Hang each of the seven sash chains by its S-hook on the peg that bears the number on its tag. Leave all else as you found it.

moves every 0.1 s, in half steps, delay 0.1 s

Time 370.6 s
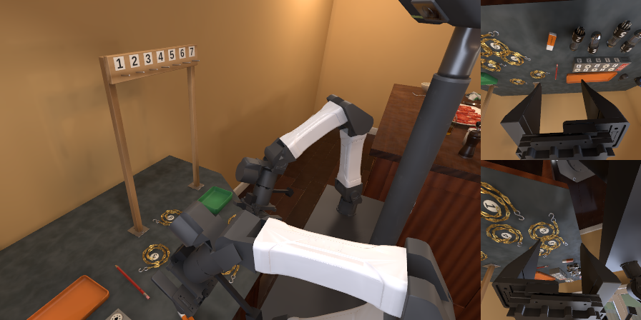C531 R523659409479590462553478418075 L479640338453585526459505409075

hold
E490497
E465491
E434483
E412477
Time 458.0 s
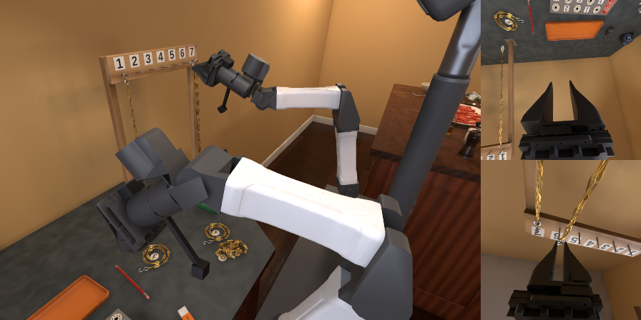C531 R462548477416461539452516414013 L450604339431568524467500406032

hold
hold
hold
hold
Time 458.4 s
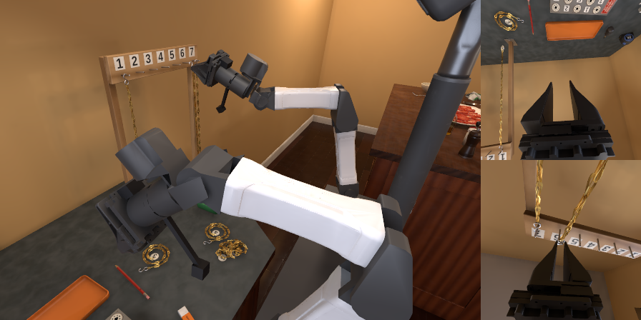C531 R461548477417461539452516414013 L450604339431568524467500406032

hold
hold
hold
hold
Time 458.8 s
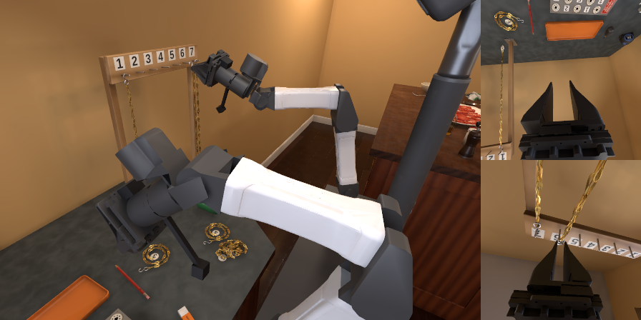C531 R461548477417461539452516414013 L450604339431568524467500406032

hold
hold
hold
hold
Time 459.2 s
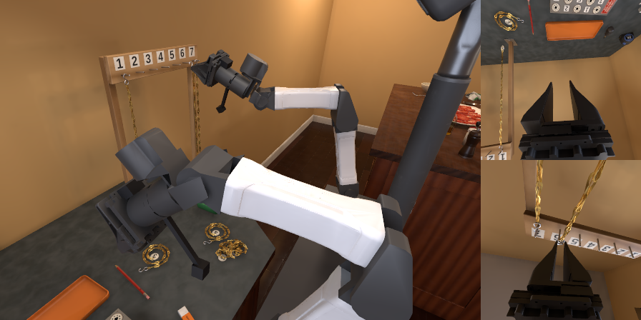C531 R461548477417461539452516414013 L450604339431568524467500406032

hold
hold
hold
hold
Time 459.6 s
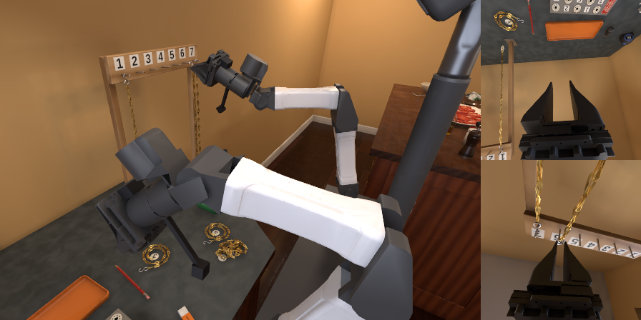C531 R461548477417461539452516414013 L450604339431568524467500406032

hold
hold
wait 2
R499490503
R498490504
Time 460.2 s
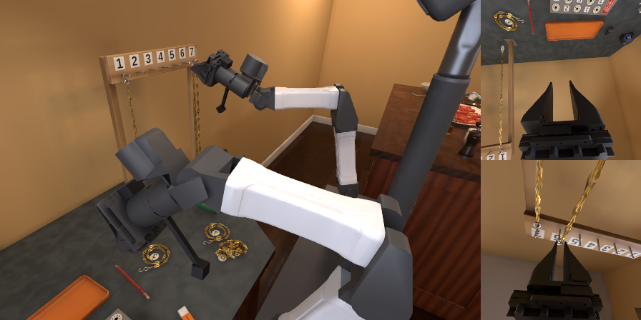C531 R461547477417461539452516414013 L450604339431568524467500406032

R494490506
R491494508500500504500
R487496510
R485496511502502503500
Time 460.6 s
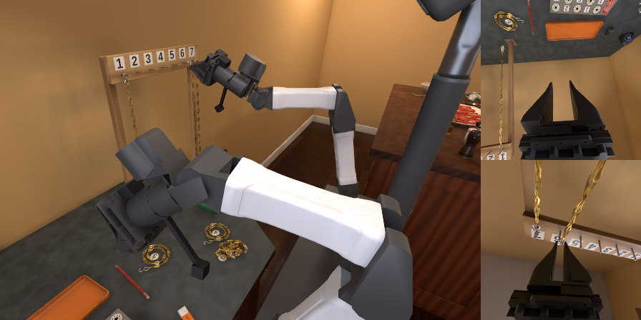C531 R459548479417460540451516414013 L450604339431568524467500406032

R484494509
R488496507
R494500506499500503500
R498502504500500500500
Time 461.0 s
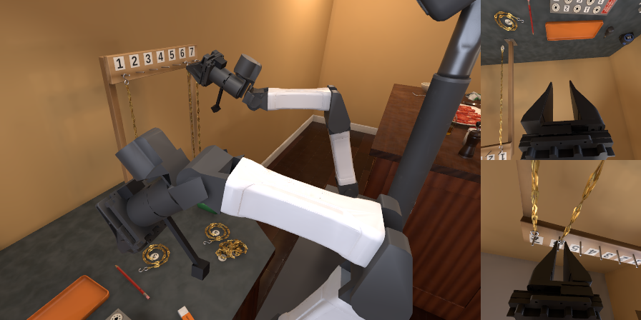C531 R457548480418460540450516415013 L450604339431568524467500406032

R498502501
hold
hold
R498502501
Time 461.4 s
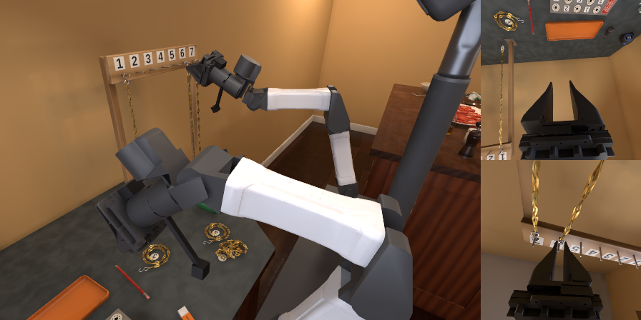C531 R457548480418460540450516415013 L450604339431568524467500406032

hold
hold
hold
hold
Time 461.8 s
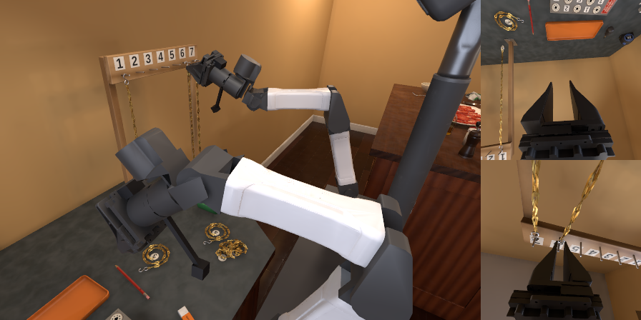C531 R457548480418460540450516415013 L450604339431568524467500406032

hold
hold
hold
hold
R498502501500500500519
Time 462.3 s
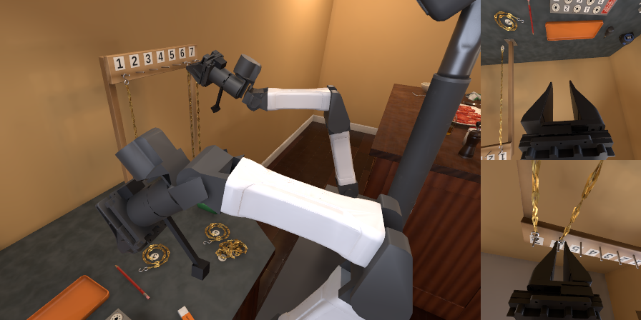C531 R457548480418460540450516415013 L450604339431568524467500406032

hold
hold
hold
hold
